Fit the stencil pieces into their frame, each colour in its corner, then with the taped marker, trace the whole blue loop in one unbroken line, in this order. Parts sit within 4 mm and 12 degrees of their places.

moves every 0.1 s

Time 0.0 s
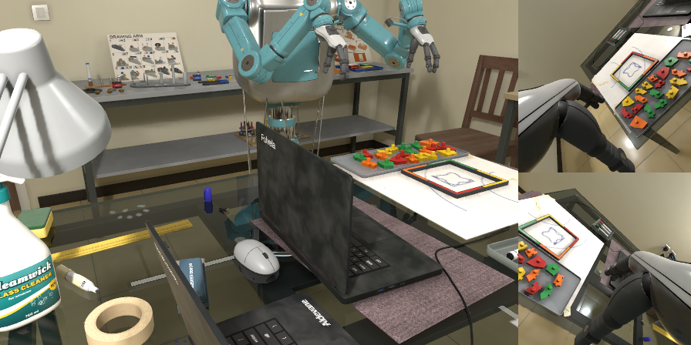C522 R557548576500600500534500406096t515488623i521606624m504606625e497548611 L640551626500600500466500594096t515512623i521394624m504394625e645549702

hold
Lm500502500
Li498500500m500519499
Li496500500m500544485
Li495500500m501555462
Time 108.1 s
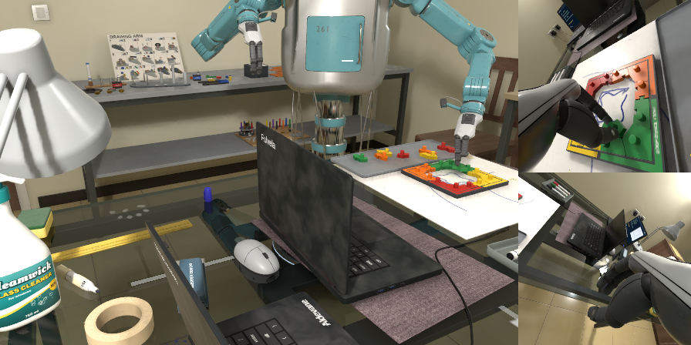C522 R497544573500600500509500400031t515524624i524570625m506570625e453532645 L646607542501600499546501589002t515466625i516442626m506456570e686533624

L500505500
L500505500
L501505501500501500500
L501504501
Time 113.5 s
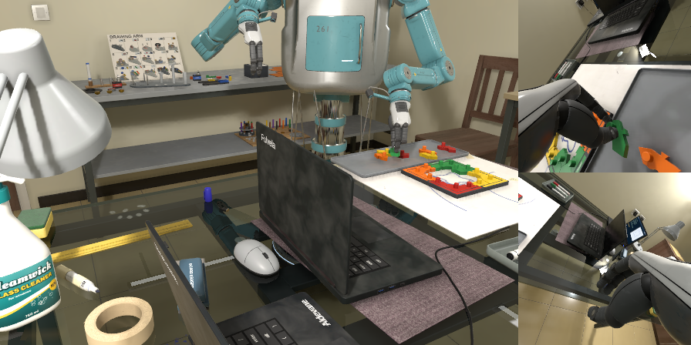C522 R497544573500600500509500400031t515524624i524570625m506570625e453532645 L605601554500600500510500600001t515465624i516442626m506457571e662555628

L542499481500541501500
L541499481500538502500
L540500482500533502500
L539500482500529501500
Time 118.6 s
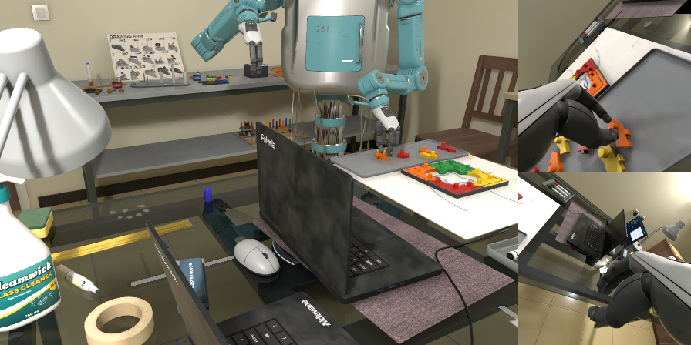C522 R497544573500600500509500400031t515524624i524570625m506570625e453532645 L599608568500600500455500589004t515467625i515440626m507457574e641564642

Lt500495500i501507500e502499497
Lt500499499i501503499
Lt500497499i500504498m500500499
Lm500500498
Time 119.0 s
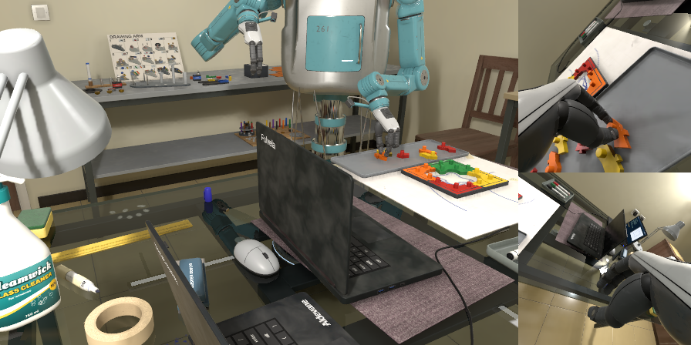C522 R497544573500600500509500400031t515524624i524570625m506570625e453532645 L599609568500600500455500589002t515467625i516443626m507457574e641564641

Lm500500497
hold
hold
L500494500
L500487500
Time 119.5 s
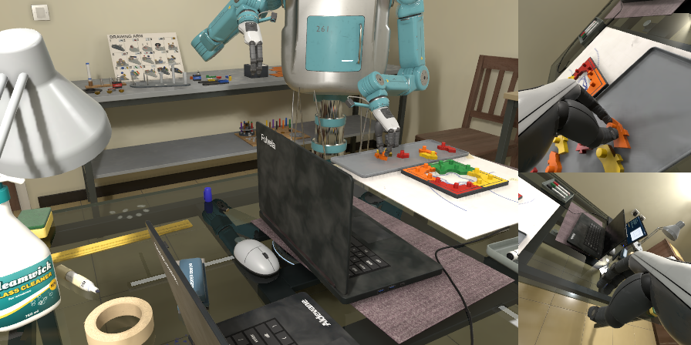C522 R497544573500600500509500400031t515524624i524570625m506570625e453532645 L599608568500600500455500589001t515466625i516443626m507457571e641564641

L501482498
L504481495500503500500
L510486488500512500500
L516493480500522500500
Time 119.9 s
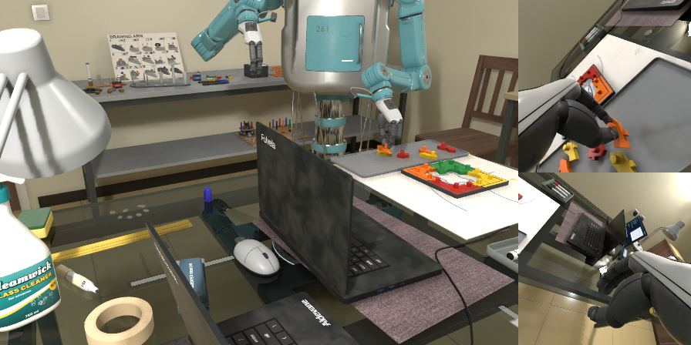C522 R497544573500600500509500400031t515524624i524570625m506570625e453532645 L600602567500600500458500591001t515466625i516443626m507457571e644563640

L519498474500530500500
L520499473501535500500
L520500474501538500500e552471475
L520500475500539501500e549465473
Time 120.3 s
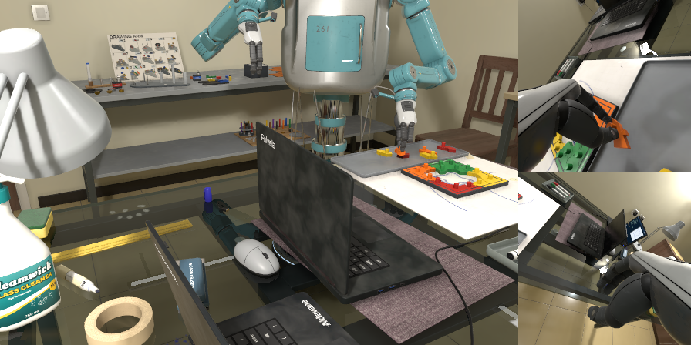C522 R497544573500600500509500400031t515524624i524570625m506570625e453532645 L608601556501600500502500600001t515466625i516443626m507457571e663554631

L520500476500539501500e542463471
L520499475500538501500
L520500475500536501500
L521501474500534501500
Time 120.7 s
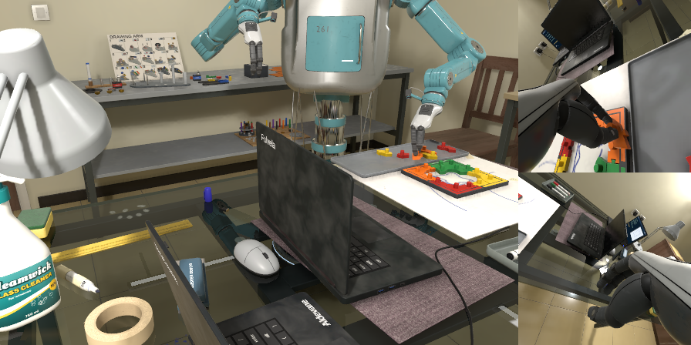C522 R497544573500600500509500400031t515524624i524570625m506570625e453532645 L617601545501600500560499580001t515466625i516443626m507457571e677539618

L520504475500528501500
L517507478500521501500t501497499m500500499
L510512486500513501500
L503514494
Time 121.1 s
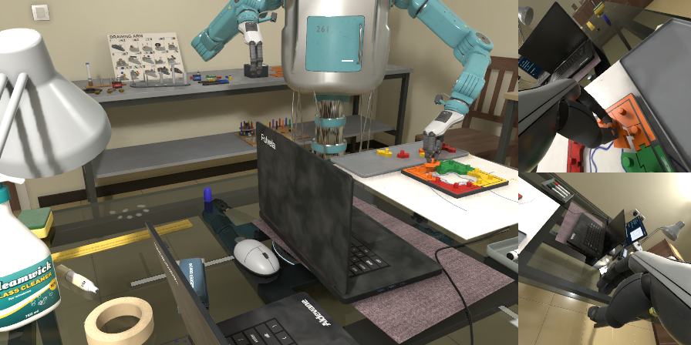C522 R497544573500600500509500400031t515524624i524570625m506570625e453532645 L624604536500600500582500557001t515466625i516443626m507456570e675535609

L501511500
hold
hold
hold
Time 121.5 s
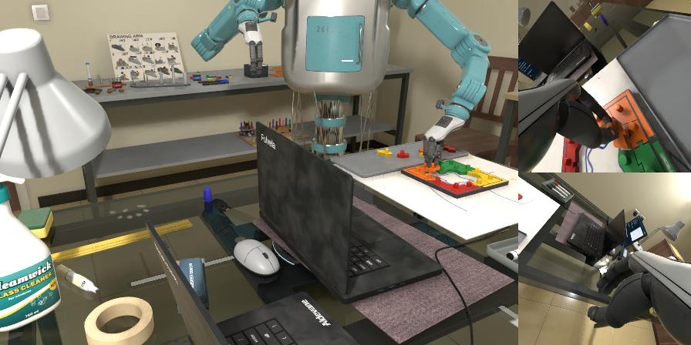C522 R497544573500600500509500400031t515524624i524570625m506570625e453532645 L625607536500600500583500556001t515466625i516443626m507457570e674536609

L499501500
L499503500
L500504500500501499500
L500504500
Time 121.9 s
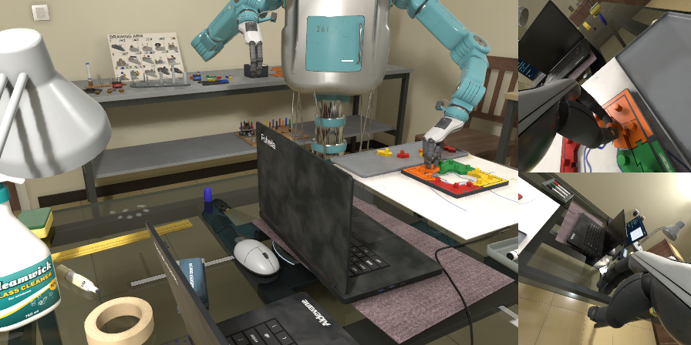C522 R497544573500600500509500400031t515524624i524570625m506570625e453532645 L624608536501600500583500556001t515466625i516443626m507457570e674536609

L500504500
L500505500
L500505501
L499504501
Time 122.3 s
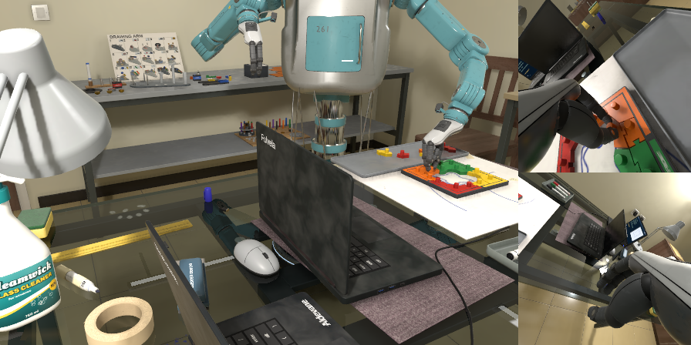C522 R497544573500600500509500400031t515524624i524570625m506570625e453532645 L624610536501600500583500556001t515466625i516443626m507457570e673537609

L500503501500501500500
hold
hold
L500500500i500502499
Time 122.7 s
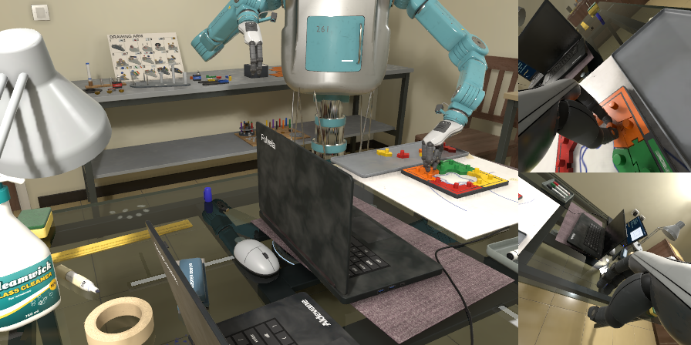C522 R497544573500600500509500400031t515524624i524570625m506570625e453532645 L624610536501600500584500555001t515466624i516443626m507457570e672537609

L500499500t500499500i500501500
L500498500t500501500i500499500
L500497500t500502500i500499500
L500493500t500502500i500498500
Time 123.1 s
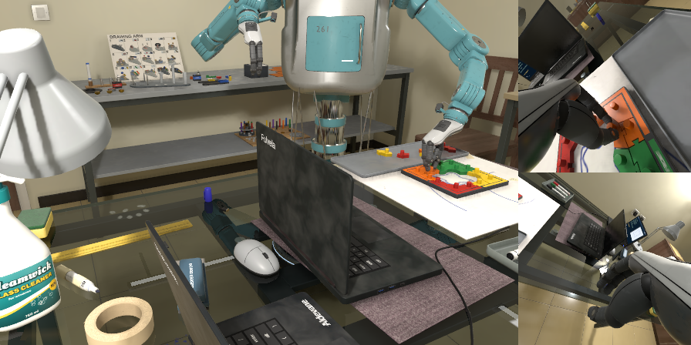C522 R497544573500600500509500400031t515524624i524570625m506570625e453532645 L624609537501600500583499555004t515468625i516442626m507457570e673537609

L500488501t500503500i499497500
L502486509500504500500t500505500i499493500m500500501
L506488520500510500500t500504500m500500502
L509493533500519500500t500502500
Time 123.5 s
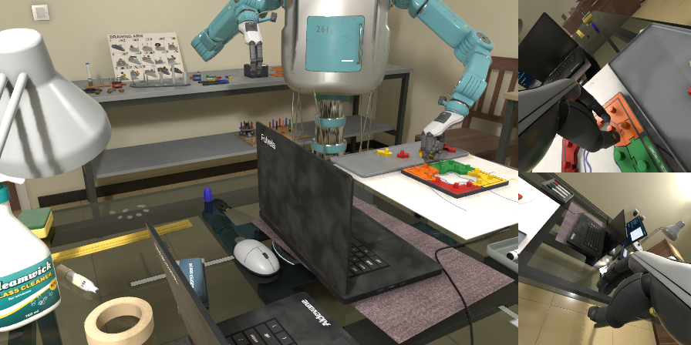C522 R497544573500600500509500400031t515524624i524570625m506570625e453532645 L625605541501600500587499549010t515472625i515436626m507457571e677534611

L511497542500526501500m500500502
L513499547501532501500m500500502
L513500549501536500500
L513500549501538500500
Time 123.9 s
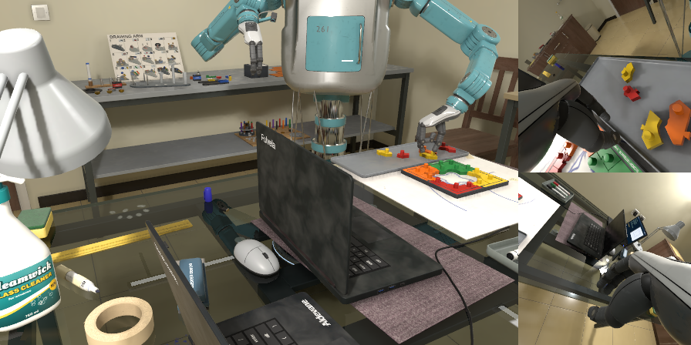C522 R497544573500600500509500400031t515524624i524570625m506570625e453532645 L631604562501600499600499501012t515473625i515434626m507457574e685530617

L512501549501537500500
L512501544501532500500
L511502539501525500500
L507503528501517500500
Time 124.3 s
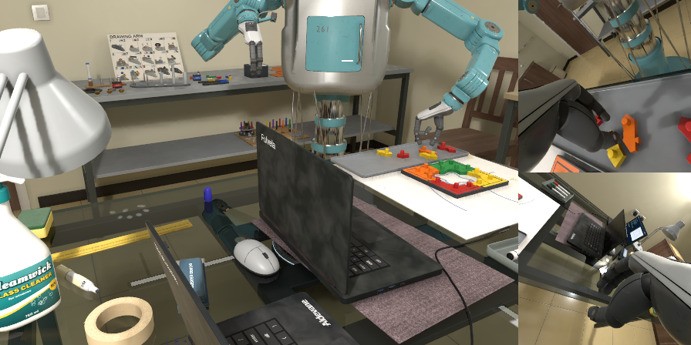C522 R497544573500600500509500400031t515524624i524570625m506570625e453532645 L635604578500600499593499463012t515473625i515434626m507457574e689527621

L504504518501510500500
L502503508
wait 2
L500500500
hold
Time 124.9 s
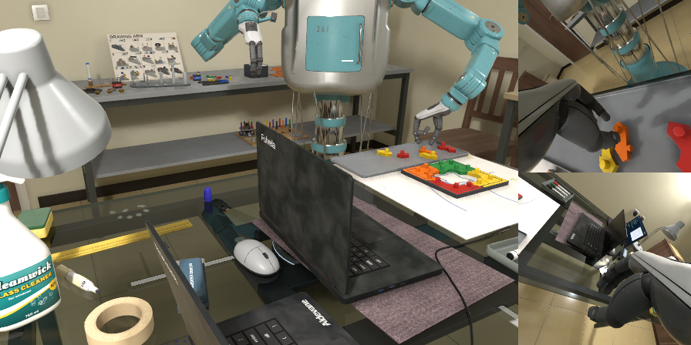C522 R497544573500600500509500400031t515524624i524570625m506570625e453532645 L636605583500600500589500455012t515473625i515434626m507457574e690526622

L500503500t500494500i501506500
L500507500
L500510500t500494500i501507500
L500508500t500494500i500507500
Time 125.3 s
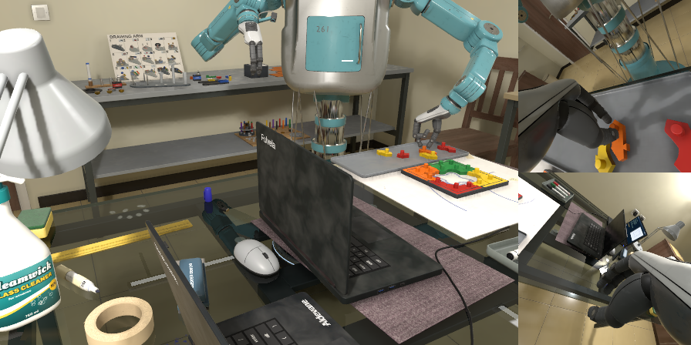C522 R497544573500600500509500400031t515524624i524570625m506570625e453532645 L636608583500600500589500455002t515466625i516441626m507457574e689528622

L500505500t500495500i500506500
Lt500498499i500503499
Lt501497499i501504498m500500499
Lm500500498
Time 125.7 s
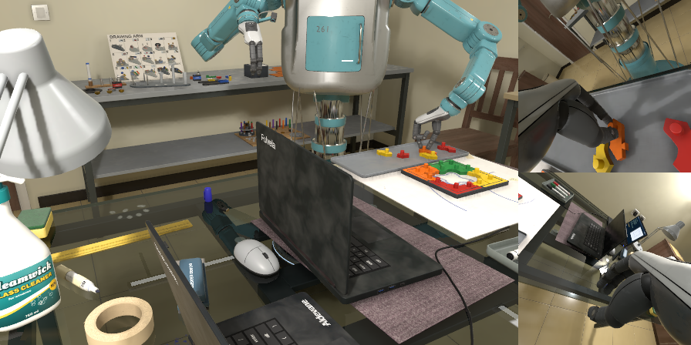C522 R497544573500600500509500400031t515524624i524570625m506570625e453532645 L636609583500600500589500455001t515466625i516442626m507456573e689528622

Lm500500497
Lt500497499
L500500500
L500499500
L500493500
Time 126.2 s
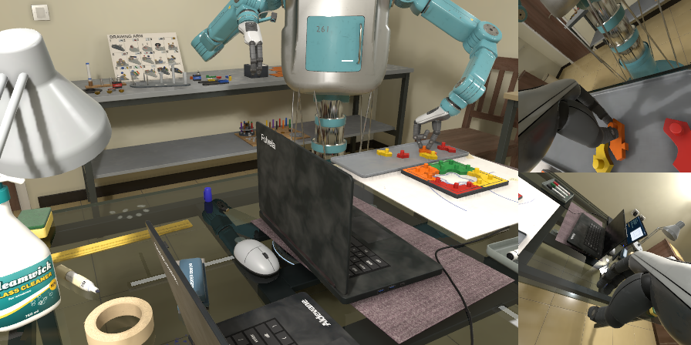C522 R497544573500600500509500400031t515524624i524570625m506570625e453532645 L636609583500600500589500455001t515466625i516443626m507456571e689528622

L500486500
L500482497500498500500
L499482493501494500500
L498487484501484500500
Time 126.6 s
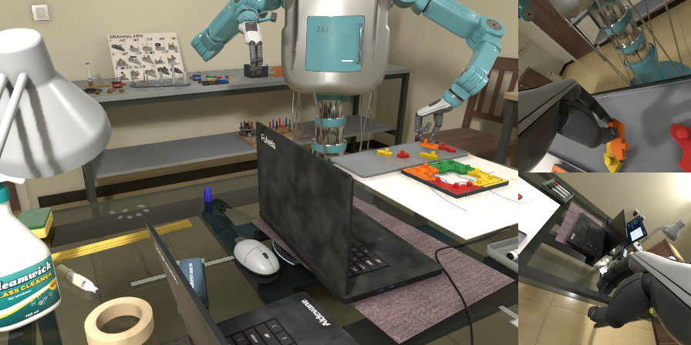C522 R497544573500600500509500400031t515524624i524570625m506570625e453532645 L636601581500600500592500461001t515466625i516443626m507456571e691525622

L496494477500473500500
L496498474500465500500e505494504
L496499473500461500500e506493505
L496500475500460500500e505494505
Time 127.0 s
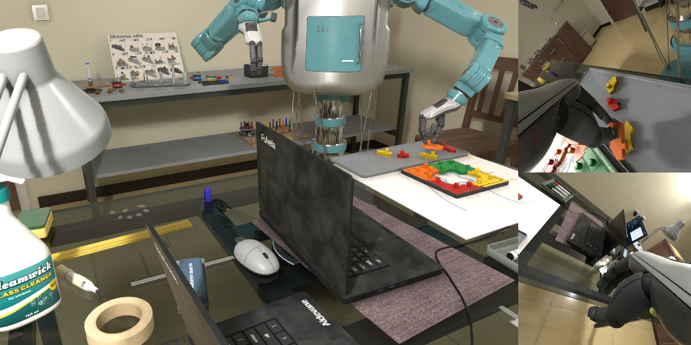C522 R497544573500600500509500400031t515524624i524570625m506570625e453532645 L635600571501600501600499504001t515466625i516443626m507456571e692523623

L495500476499459500500
L496500477499459500500
L495500478499459500500e498510509
L495500479499460500500e492522513
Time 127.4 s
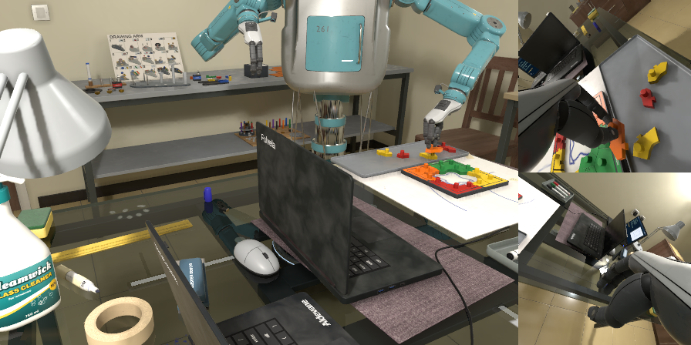C522 R497544573500600500509500400031t515524624i524570625m506570625e453532645 L633600561500600501581499559001t515466625i516443626m507456571e693523626

L496500479499460500500e486531515
L497500478499459500500
L497500478499458499500
L497500478499458499500
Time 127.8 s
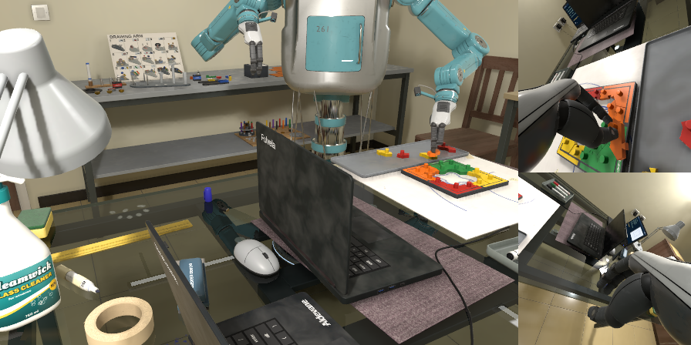C522 R497544573500600500509500400031t515524624i524570625m506570625e453532645 L631600551499600501528499596001t515466625i516443626m507456571e684538631

L497500478499458499500
L497500478500459499500
L496500478500459498500
L496500477500459498500
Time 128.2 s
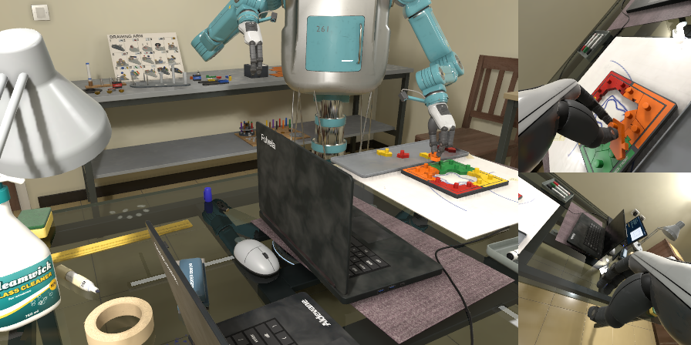C522 R497544573500600500509500400031t515524624i524570625m506570625e453532645 L630600542499600501469499595001t515466625i516443626m507456571e665553628

L495500475500458499500e446514472
L495500474500459499500
L495501473500460498500
L494505474500466498500e455490463
